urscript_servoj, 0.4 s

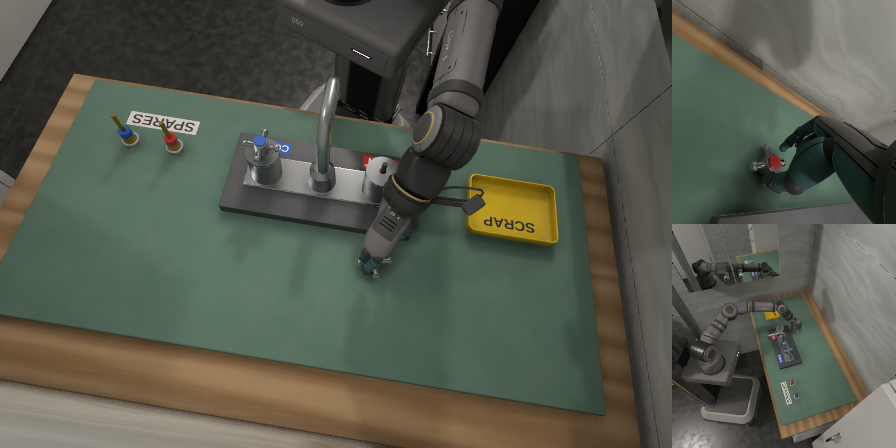R joints 106 -72 115 64 40 45 37, 546 354 48, 0 0 -100, 99 -15 0, 22, tips 13 16 105, 13 64 105, 5 37 56. Torso joints 482. Base. Camera 752 372 616, -35 -16 -92, -53 85 5
servoj([1.8424, -1.2549, 2.0068, 1.1204, 0.7055, 0.7877, 0.6511])
rq_move(185)
set_thumb([0.013, 0.016, 0.105])
set_index([0.013, 0.064, 0.105])
set_middle([0.005, 0.037, 0.056])
set_torso([0.482])
set_base([0.000, 0.000, 0.0000])

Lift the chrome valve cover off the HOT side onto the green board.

servoj([1.5527, -0.8378, 1.9382, 1.6136, 0.6472, 0.6371, 0.2682])
rq_move(117)
set_thumb([0.013, 0.001, 0.104])
set_index([0.013, 0.078, 0.105])
set_middle([0.005, 0.036, 0.061])
set_base([0.000, 0.000, -0.0006])
